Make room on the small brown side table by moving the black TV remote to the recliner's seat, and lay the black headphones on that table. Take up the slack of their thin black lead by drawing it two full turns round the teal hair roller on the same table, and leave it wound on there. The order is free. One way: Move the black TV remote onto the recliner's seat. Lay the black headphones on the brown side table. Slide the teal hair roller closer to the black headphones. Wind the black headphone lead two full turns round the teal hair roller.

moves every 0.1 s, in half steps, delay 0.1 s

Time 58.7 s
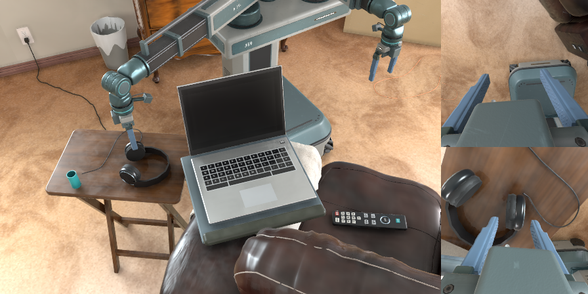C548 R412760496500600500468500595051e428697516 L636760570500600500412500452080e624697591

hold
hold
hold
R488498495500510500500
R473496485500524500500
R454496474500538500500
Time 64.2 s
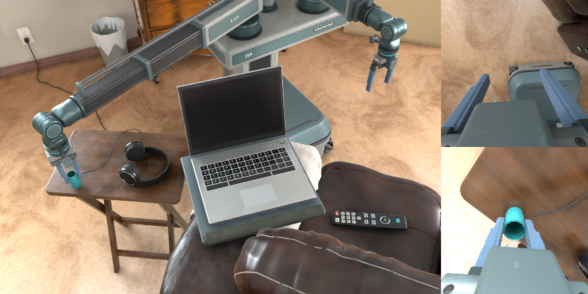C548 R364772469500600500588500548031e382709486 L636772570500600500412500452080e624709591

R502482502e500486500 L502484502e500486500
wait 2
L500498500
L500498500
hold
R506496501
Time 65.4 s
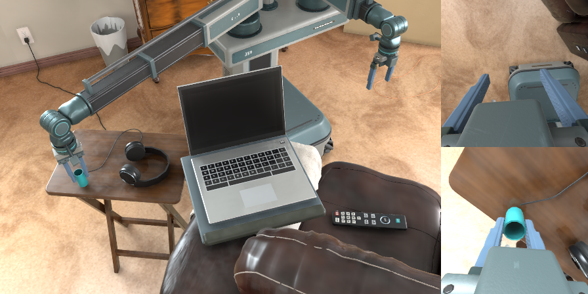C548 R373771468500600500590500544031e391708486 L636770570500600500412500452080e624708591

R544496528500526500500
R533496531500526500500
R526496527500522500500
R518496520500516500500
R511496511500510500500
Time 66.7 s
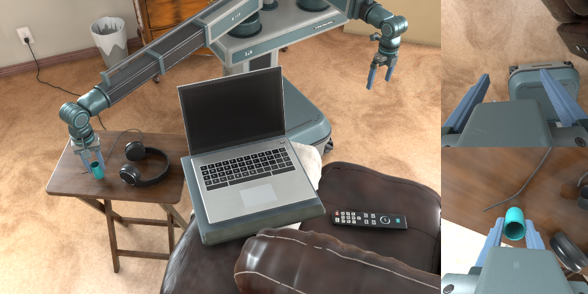C548 R382771476500600501597500523031e400708494 L636770570500600500412500452080e624708591

R500504500 L500506500
R500504500 L500506500
R500504502 L502506502
R502504502 L502506502
R502504502 L500506502
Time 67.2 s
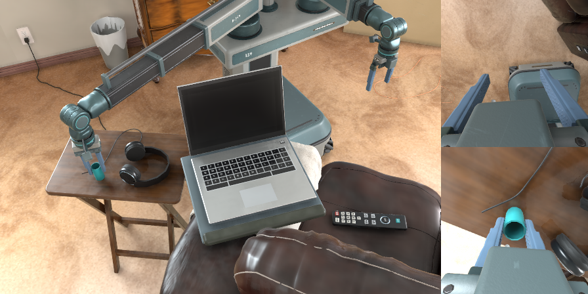C548 R382773476500600501597500523031e400710494 L636773570500600500412500452080e624710591

L500504502
R500496502 L502496500
hold
hold
hold
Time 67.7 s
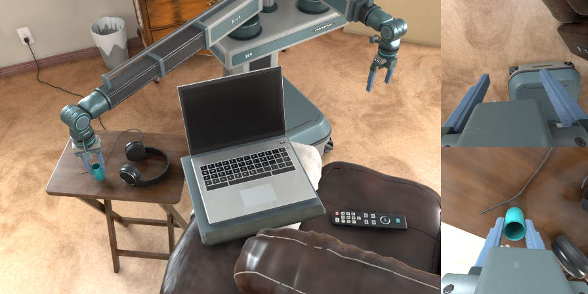C548 R382773476500600501597500523031e400710494 L636773570500600500412500452080e624710591

R502496500 L500498502
R502496500500500500513
hold
hold
hold
hold
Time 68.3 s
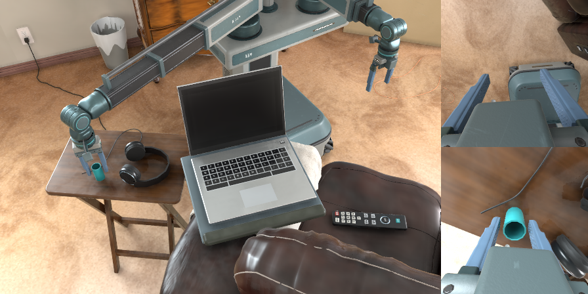C548 R382773476500600501597500523044e400710494 L636773570500600500412500452080e624710591

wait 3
R500494502 L500496502
R500484502e500486500 L500486502e500486500
R500466502e500470500 L502470500e500470500
R502454502e500460500 L502456500e500460500
R502454502e500458500 L502458502e500458500
R502468500e500472500 L500470502e500472500
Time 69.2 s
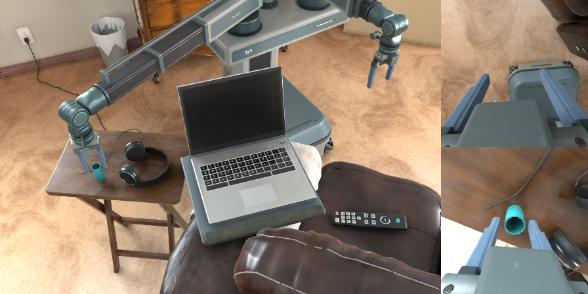C548 R382766476500600501597500523044e400703494 L636766570500600500412500452080e624703591

R500484500
hold
hold
L502498502
hold
R500496502500504500473
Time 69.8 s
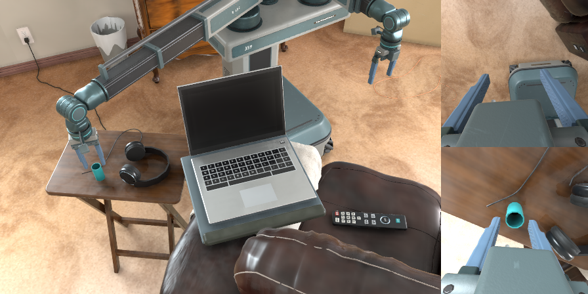C548 R382764476500600501597500523044e400701494 L636764570500600500412500452080e624701591

R496496504500514500500
R487496505500526500500
R480496504500544500500
R475496506498556500500
R473496506498560502500
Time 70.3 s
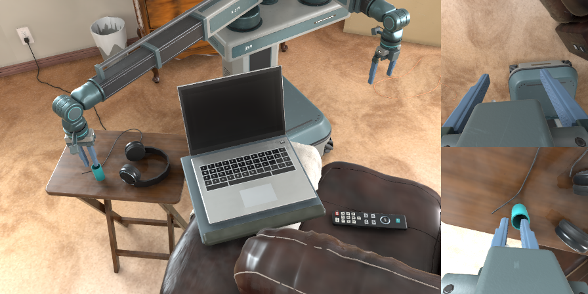C548 R378764476501600500600500492017e396701494 L636764570500600500412500452080e624701591

R473496506500558502500
R475496506500554500500
R479496506500546500500
R485496505500532500500
R492496503500520500500
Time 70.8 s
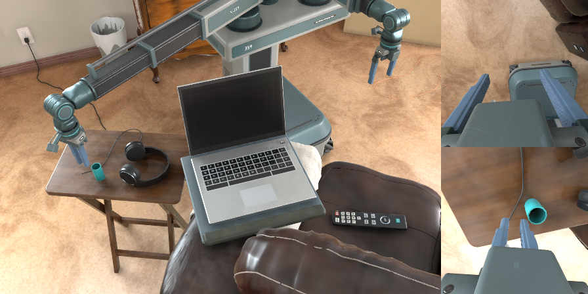C548 R372764477500600500586500449017e390701495 L636764570500600500412500452080e624701591

R496496502500510500500
hold
hold
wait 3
R504496500
hold
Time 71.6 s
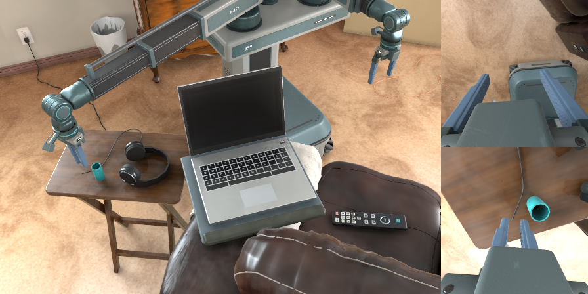C548 R372764477500600500584500446017e390701495 L636764570500600500412500452080e624701591

hold
hold
R496496500
R494496499
R496496500
hold
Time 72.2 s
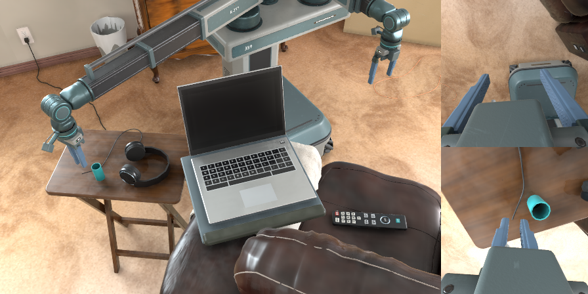C548 R371764477500600500584500446017e389701494 L636764570500600500412500452080e624701591

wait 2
R500506502e500510502 L500508502e500510500
R500522502e500526502 L500526502e500526500
R500540500e502540500 L502542500e500540500
R502548500e502544500 L502550500e500544500
R502550500e502544502 L502552502e500544500
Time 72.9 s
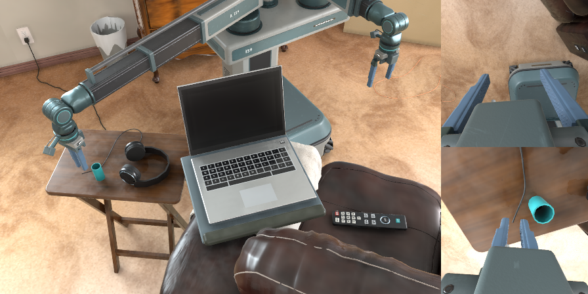C548 R370770477500600500584500446017e389709494 L636770570500600500412500452080e624709591

R502546502e502544502 L500548502e500544500
R502536502e502540502 L500538502e500540500
R500518502e502522502 L500520500e500522500
hold
L502496502
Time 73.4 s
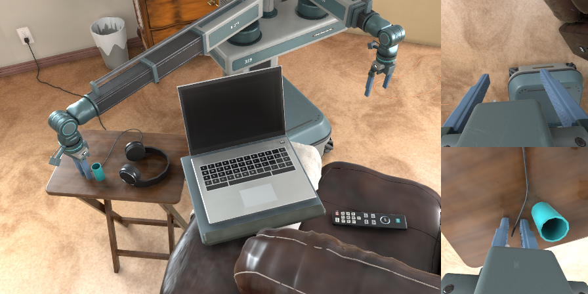C548 R371780477500600500584500446017e389717494 L636779570500600500412500452080e624717591

hold
hold
R502496500500500500483
hold
hold
hold
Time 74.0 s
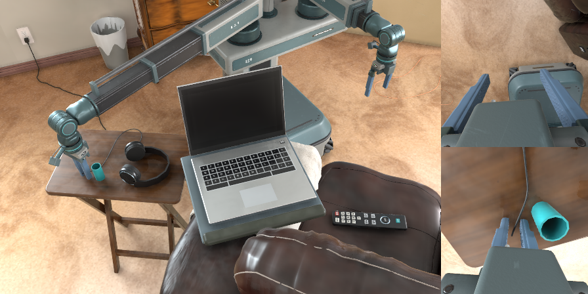C548 R371779477500600501584500446012e389716494 L636779570500600500412500452080e624716591

hold
hold
hold
hold
R500496498498486500500
R499496492498470500500
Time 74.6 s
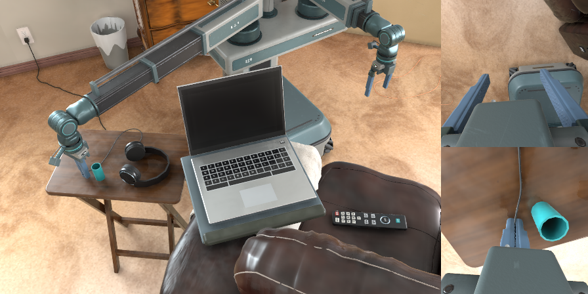C548 R371779477500600500586500449000e389716494 L636779570500600500412500452080e624716591

R502496482500450502500
R504496474500432502500
R506496474500424500500
R510496475500424500500
R516496475500424500500
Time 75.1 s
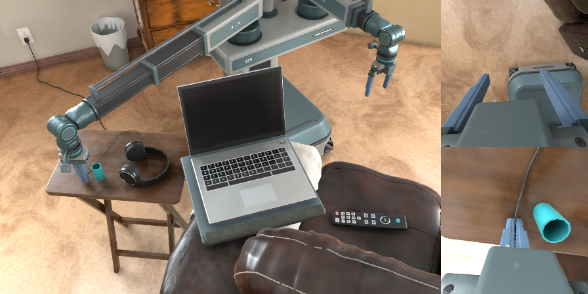C548 R372779470500600500600500507000e390716488 L636779570500600500412500452080e624716591

R518496478500424500500
R522496480500424500500
R524496482500426500500
R527496487500426500500
R529496491500424500500
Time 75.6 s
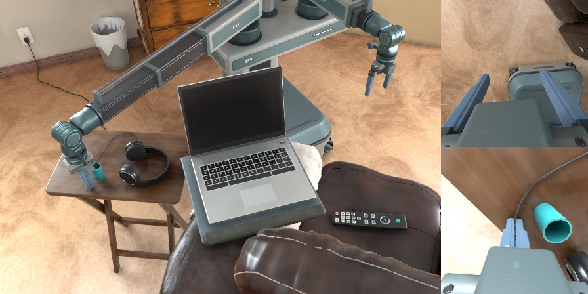C548 R377779465500600500571500570000e395716483 L636779570500600500412500452080e624716591

R531496495500424500500
R532496499500424500500
R532496503500424500500
R531496507500424500500
R531496513500424500500
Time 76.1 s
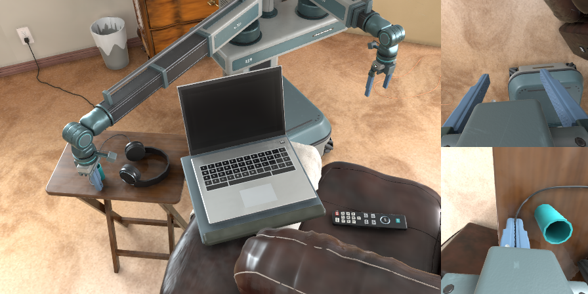C548 R387779464500600500501500600000e403716483 L636779570500600500412500452080e624716591

R529496517500424500500
R524496520500424500500
R522496522500424500500
R520496526500424500500
R517496530500424500500
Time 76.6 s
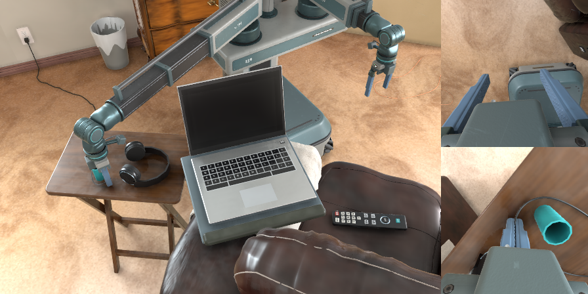C548 R392779469499600500441500580000e409716489 L636779570500600500412500452080e624716591

R513496531500424498500
R509496533500424500500
R503496534500424500500
R501496534500424500500
R497496534500424500500
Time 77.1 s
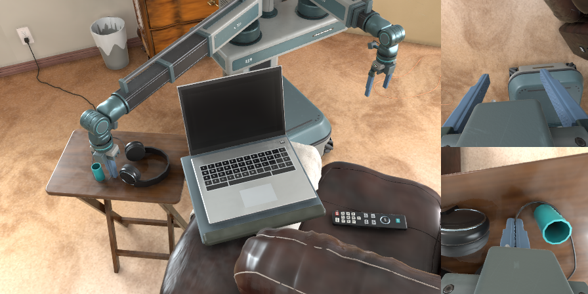C548 R394779478500600500403500522000e411716497 L636779570500600500412500452080e624716591

R493496535500424500500
R485496535500424500500
R479496532500424500500
R475496528500424500500
R471496525500424500500
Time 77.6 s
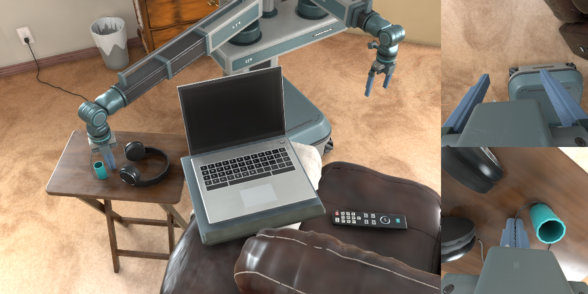C548 R390779486500600500412500453000e407716505 L636779570500600500412500452080e624716591

R468496521500424502500
R464496515500424502500
R463496509500424500500
R461496504500424500500
R462496496500424500500
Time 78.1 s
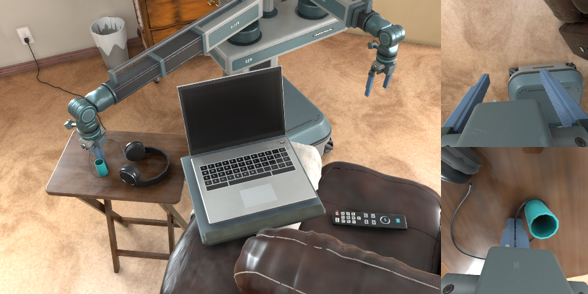C548 R380779490500600500464500407000e399716507 L636779570500600500412500452080e624716591

R461496490500424500500
R463496484500424500500
R468496481500426502500
R474496477498432502500
R480496478498440500500
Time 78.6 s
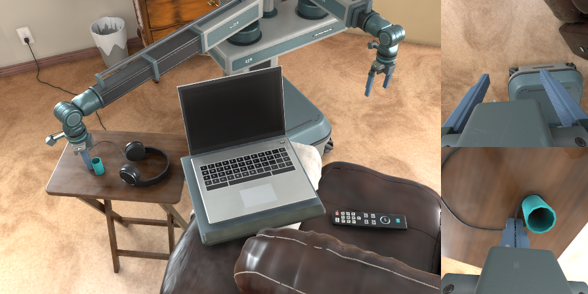C548 R371779485500600500531500405000e390716502 L636779570500600500412500452080e624716591

R488496483500454500500
R493496487500470500500
R499496494500486500500
R500496500
hold
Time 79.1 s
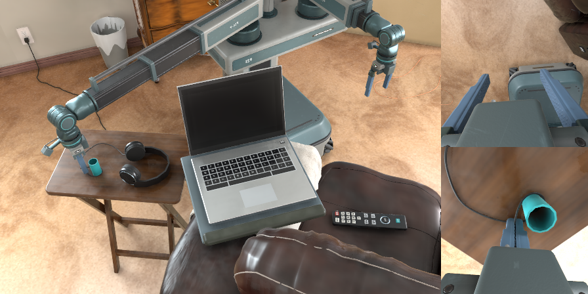C548 R369779482500600500553500415000e387716499 L636779570500600500412500452080e624716591

hold
R500496502500500500512
hold
hold
hold
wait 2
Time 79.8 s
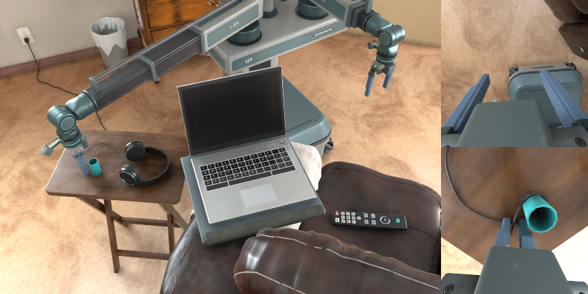C548 R368779482500600500553500415012e387716499 L636779570500600500412500452080e624716591

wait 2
R502490500 L500494500
R502478500e502482500 L500480500e500482500
R500460500e502466500 L502464502e500466500
R500448502e502456502 L502450502e500456500
R502442502e502454502 L500444502e500454500
R502442502e502456502 L500446500e500456500
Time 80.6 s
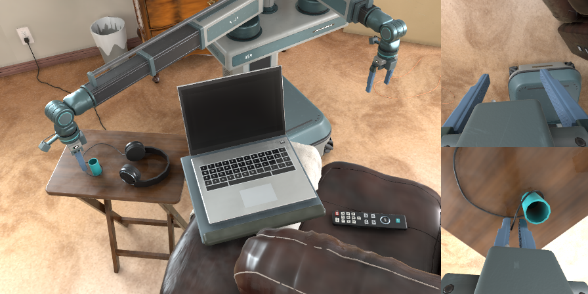C548 R369772482500600500553500415012e387707499 L636771570500600500412500452080e624707591

R500450502e502456500 L502452502e500456500
R500464502e500468500 L502466502e500468500
hold
hold
hold
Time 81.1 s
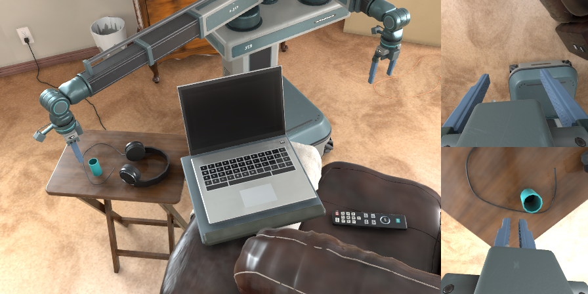C548 R368764482500600500553500415012e387701499 L636763570500600500412500452080e624701591

hold
hold
hold
hold
R504496500500520500506
R508496501500544500500
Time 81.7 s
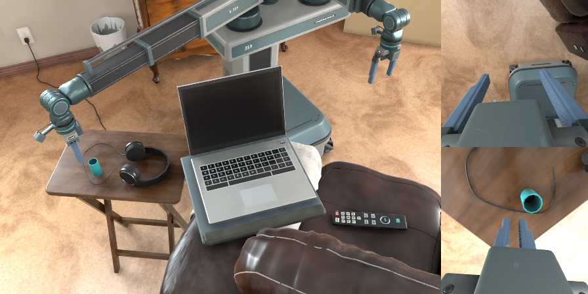C548 R368764482500600500552500415012e387701499 L636764570500600500412500452080e624701591

R512496499500570502500
R516496500500592502500
R516496500500604500500
R516496502498606500500
R516496500498606500500
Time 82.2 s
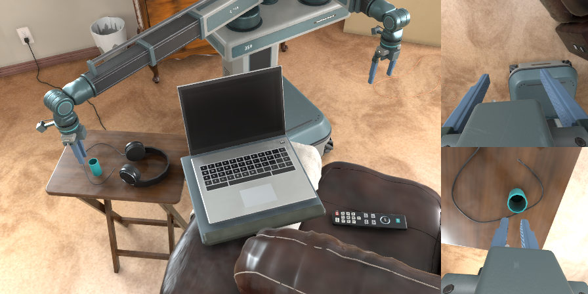C548 R372764482500600500477500403018e391701499 L636764570500600500412500452080e624701591

R518496500500606500500
R516496500500606500500
R516496500500606500500
R516496500500606500500
R518496500500608500500
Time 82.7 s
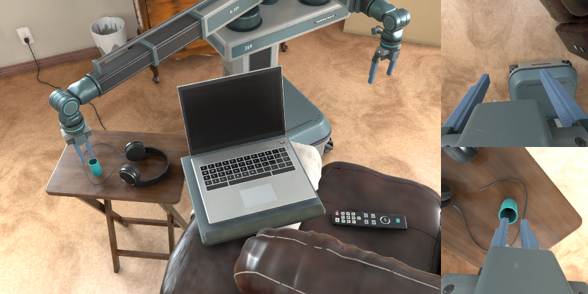C548 R376764481500600500406500465018e395701499 L636764570500600500412500452080e624701591

R516496500500608500500
R516496500500606500500
R516496500498606500500
R516496500498606500500
R516496500500606500500
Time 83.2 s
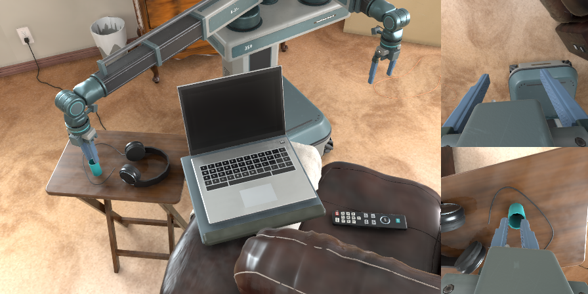C548 R380764481500600500420500560018e399701499 L636764570500600500412500452080e624701591

R516496500500606498500
R516496500500606500500
R516496500500606500500
R518496500498606500500
R516496502498606500500
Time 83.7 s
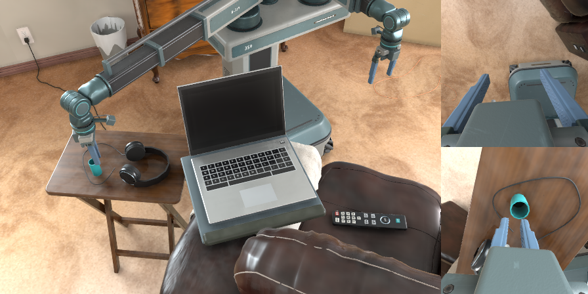C548 R385764480500600500506500600018e403701499 L636764570500600500412500452080e624701591

R516496500500606500500
R516496500500608500500
R516496500500608500500
R516496500500606500500
R516496500500606500500
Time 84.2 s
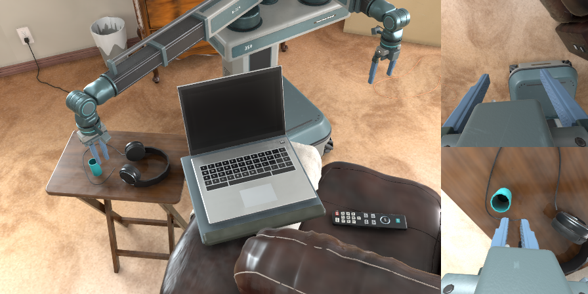C548 R389764480500600500587500549018e407701498 L636764570500600500412500452080e624701591

R516496500500604500500
R516496500498596500500
R514496501498584500500
R510496501500564500500
R506496501500542500500
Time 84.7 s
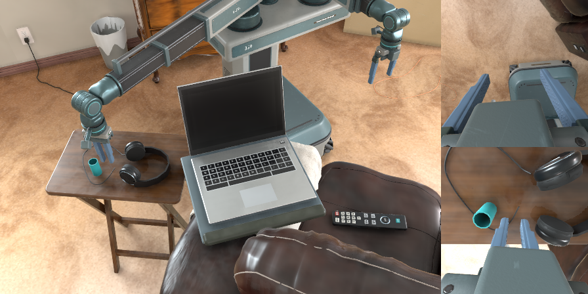C548 R393764479500600500594500465018e410701498 L636764570500600500412500452080e624701591

R502496500500520500500
R502496502500506500500
hold
hold
R500498502 L500500500
R500506502e500510500 L500508500e500510500
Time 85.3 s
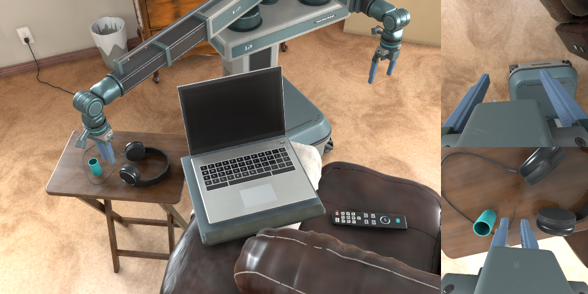C548 R393764479500600500588500453018e410701498 L636764570500600500412500452080e624701591

R500522500e500526500 L502524502e500526500
R500540500e500538500 L502542502e500538500
R502550500e502544500 L500552502e500544500
R502552502e502544500 L500554502e500544500
R502550502e500544500 L500552502e500544500
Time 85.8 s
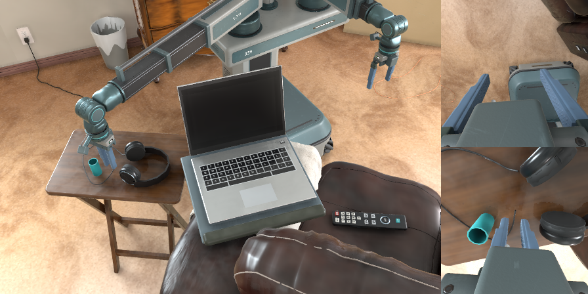C548 R393773479500600500588500453018e410711498 L636772570500600500412500452080e624711591

R500540502e500544500 L502542500e500544500
R500522502e500526500 L502524500e500526498
hold
hold
R500494500500500500482
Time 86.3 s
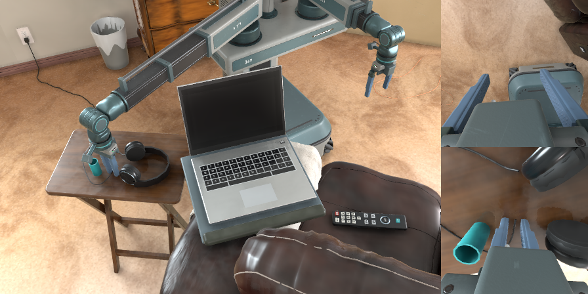C548 R393780479500600500588500453018e410717498 L636779570500600500412500452080e624717591

hold
hold
R502496502
hold
hold
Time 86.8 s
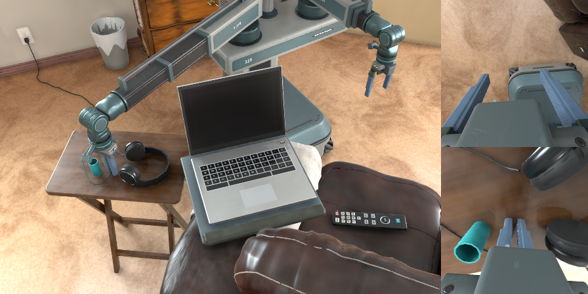C548 R393780479500600500588500453000e410717498 L636779570500600500412500452080e624717591

hold
hold
L500496502
R500490502 L500492502
R500486502 L500488502
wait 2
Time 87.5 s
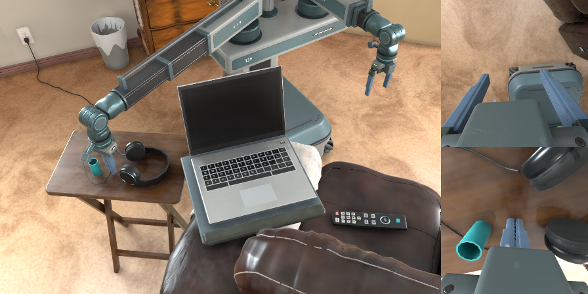C548 R393778479500600500588500453000e410715498 L636778570500600500412500452080e624715591

hold
R499496508500486500500
R498496518500470500500
R493496527500450500500
R489496533500432500500
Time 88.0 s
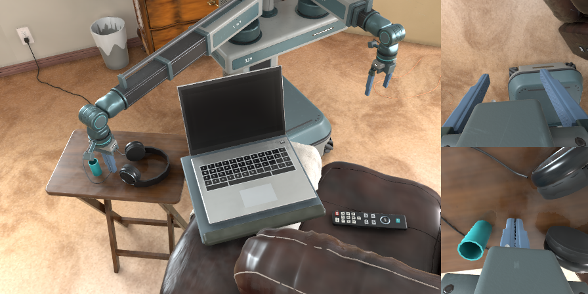C548 R392778483500600500596500473000e409715501 L636778570500600500412500452080e624715591

R483496535500424500500
R481496530498424500500
R477496526498424500500
R476496524500424500500
R474496520500424502500
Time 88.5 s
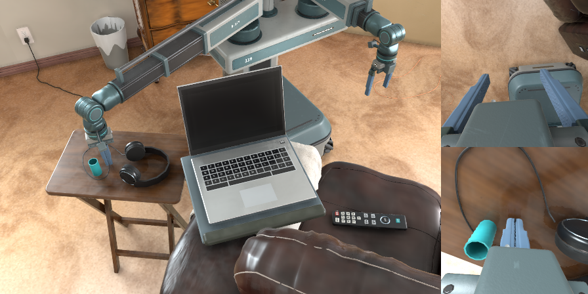C548 R387778490500600500591500542000e405715508 L636778570500600500412500452080e624715591

R472496515500424502500
R471496511500424500500
R471496507502424500500
R470496503500424500500
R470496499500424500500
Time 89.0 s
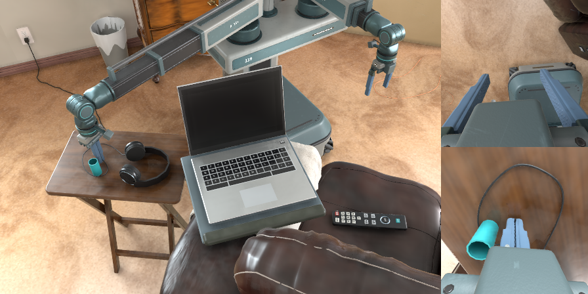C548 R379778493500600500541500591000e398715510 L636778570500600500412500452080e624715591

R470496495500424500500
R473496491500424500500
R475496486500424500500
R476496482500424502500
R480496480500422502500
